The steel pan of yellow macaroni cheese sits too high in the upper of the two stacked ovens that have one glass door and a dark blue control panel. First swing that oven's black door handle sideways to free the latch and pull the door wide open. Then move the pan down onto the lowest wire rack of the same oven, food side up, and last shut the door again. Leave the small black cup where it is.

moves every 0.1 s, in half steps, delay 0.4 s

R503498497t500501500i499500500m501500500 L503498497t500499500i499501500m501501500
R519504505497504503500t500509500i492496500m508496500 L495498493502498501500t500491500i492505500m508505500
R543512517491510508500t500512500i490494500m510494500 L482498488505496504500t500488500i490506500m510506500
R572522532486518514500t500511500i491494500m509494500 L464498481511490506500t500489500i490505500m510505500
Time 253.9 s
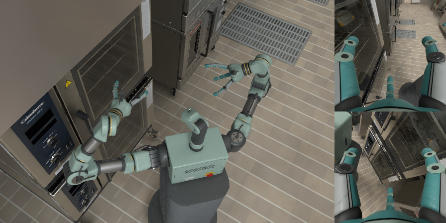C557 R569797492411546497491488599142t500418647i571541647m429541647e642833513 L469790462529535589590459487142t500582647i571459647m429459647e413819379

R594530543481524518500t500508499i491495499m509495499 L449496474515486510500t500492500i491505500m510505500
R611538551478526521500t500506500i491495500m509495500e588600448 L438496468517482511500t500494500i490505500m510505500
R619542553476528524500t500505500i491495500m509495500e587608434 L432494466517482514500t500495500i490506500m510506500
R625544555476528527500t500506500i490494500m510494500e579610428 L429490463516480515500t500495500i491506500m509506500
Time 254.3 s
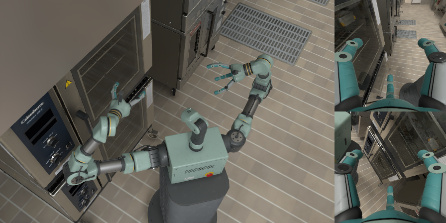C557 R572798493410544499494490599128t500428647i562536647m438536647e644835512 L467790461528534590591460487128t500572647i562464647m438464647e413820379

R625546555476530527500t500507500i490494500m510494500e571606421 L428486465516478515500t500493500i490506500m510506500
R625548552476530527500t500508500i490494500m510494500e557600423 L428484465515478517500t500492500i490506500m510506500
R626550551476528527500t500508500i490494500m510494500e543596427 L428482465515476517500t500492500i490506500m510506500
R628550549475528528500t500508500i490494500m510494500e530592434 L431476465512476517500t500492500i496502500m504502500
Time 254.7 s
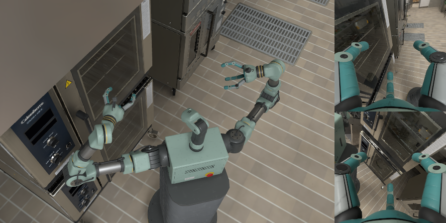C557 R589804502406533507508503600107t500436647i552530647m448530647e657850505 L457790457518527595594466492105t500564647i551470647m449470647e410829380

R628550549475526531500t500508500i490494500m510494500e519584441 L431468465512476517500t500491500i496502500m504502500
R626552548475526531500t500508500i489494500m511494500e511578448 L434458467509476518500t500491500i497502500m503502500
R627554546476524532500t500511500i489494500m511494500e506572451 L435452468509474518500t500499500i498501500m501501500
R626556545478524534500t500512500i489494500m511494500e502564456 L440446472509474518500t500494499i489506498m511506498
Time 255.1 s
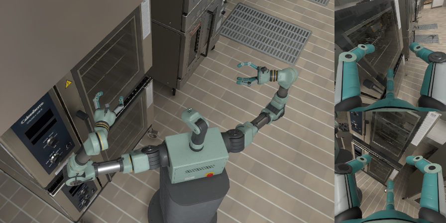C557 R610811511404519519522519596082t500446647i540523647m460523647e667867493 L445787452504519598597475501082t500555647i540477647m460477647e407835383

R627558543478522536500t500512500i491495500m509494500e500558459 L445442473509474518500t500496500i499501500m501501500
R627560541478522536500t500512500i495497500m505497500e499552460 L448436476510474516500t500493499i493504499m507504499
R628560539480520538500t500512500i496498500m503498500e498544465 L449434477509474515500t500498500i504498500m496498500
R626562538481520539500t500501500i497498499m503498499 L452434479509474515500i503498500m497498500
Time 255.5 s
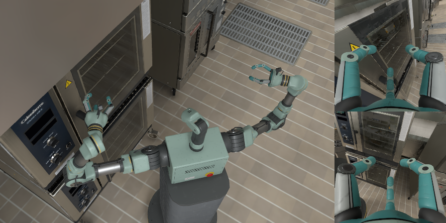C557 R630819519405505531530536588056t500457647i528516647m472516647e670880484 L434781447490514599598484512073t500547647i537479647m463479647e408835382

R623562535484518539500t500506498i490494496m511494496 L457436483509476515500
R616560532485518537500t500505500i500499500m501500500 L463442485507480513500
R605554526488514534500t500506498i496497498m504498498 L469448488506482512500
R590546522489512530500t500509497i492495496m508495496 L473458489504486508500
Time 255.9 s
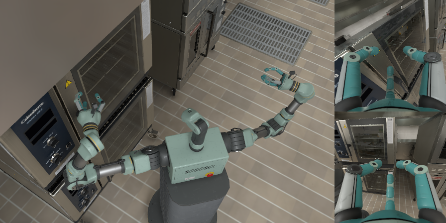C557 R651828526410489542531552580035t500472647i521512647m479512647e670889477 L425771444475507597596492525063t500542646i533481646m467481646e410830377

R576538518491510527500t500501500i500501500m499500500e503502493 L479466491504488508500
R552528511493508518500t500499502i505504502m494503502e501500498 L483474492503490505500
R530516504
R513504500499502504500i505503502m495503502
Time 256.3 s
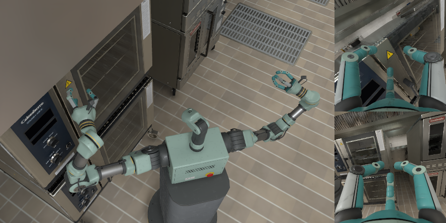C557 R670838532418475551525564573024t500477645i516509645m484509645e670893472 L419762442464502593593498536067t500542646i536479646m464479646e414825372

hold
hold
hold
hold
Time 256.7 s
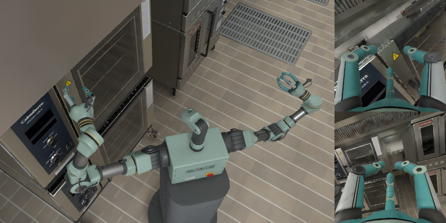C557 R678842534423468555521569570028t500477647i518511646m481511646e670894471 L416758441460500591591500540067t500542646i536479646m464479646e415822371

hold
R498496496 L499498494
R498494496 L498496493
hold
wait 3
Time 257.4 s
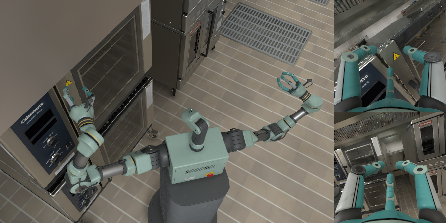C557 R679842534423468555521569570030t500477647i519512647m480511647e670893471 L416758441459499591591500541067t500542646i536479646m464479646e416822371

R498498496 L501500496
R498502496e500506500 L500504497e498506506
R498510496e500514500 L500512497e498514506
R500520497e500522500 L498522496e499524504
R500528497e502532501 L498530496e500532500
R500536497e502540501 L499536494e501540498
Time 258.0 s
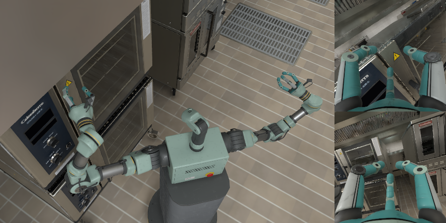C557 R679842534423468555521569570030t500477647i519512647m480511647e670893471 L416758441459500591591500541067t500542646i536479646m464479646e416822371

R500544497e502548501 L500544497e501548498
R500552497e500554500 L500552497e500554500
R500558497e498558499 L500560497e496562502
R500562497e498560499 L498564496e495564503
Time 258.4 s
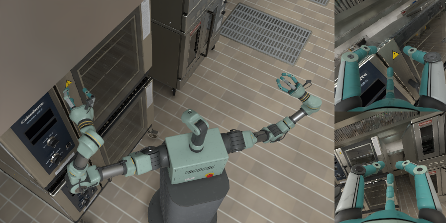C557 R678845534423468555521569569030t500477647i519512647m480511647e670896471 L416761441459500591591500541067t500542646i536479646m464479646e415825371

R500560497e498558499 L498562496e496564502
R500554497e500556500 L500558497e499558502
R500554497e500556500 L500556497e499558502
R500554497e500556500 L500556497e500556500
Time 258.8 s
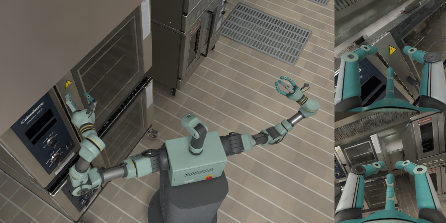C557 R678854534423468555521569570030t500477647i519512647m480511647e670905471 L416769441459499591591500541067t500542646i536479646m464479646e415833371

R500552497e500554500 L500552497e500554500
R500548497e500552500 L500550497e501552498
R500550497e500552500 L499550494e500552500
R500548497e500552500 L498550496e500554500
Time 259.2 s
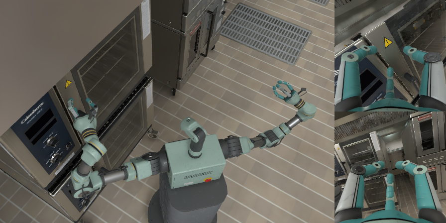C557 R678863534423468555521569570030t500477647i519512647m480511647e670914471 L416779441459499591591500541067t500542646i536479646m464479646e415843372

R500550497e500554500 L498550496e500554500
R500552497e500556500 L500554497e500556500
R500552497e500556500 L500554497e500556500
R500554497e500556500 L500556497e499558502
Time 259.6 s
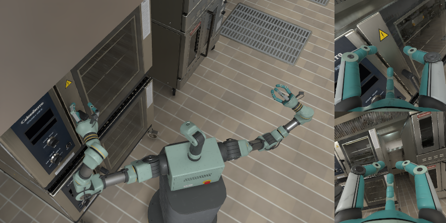C557 R679872534423468555521569570030t500477647i519512647m480511647e670923471 L416788441459499591591500541067t500542646i536479646m464479646e415852372

R500552497e500556500 L500554497e500556500
R500552497e500556500 L500554497e500556500
R498554499e500558500 L500556497e500558500
R498554499e500558500 L500554497e500556500
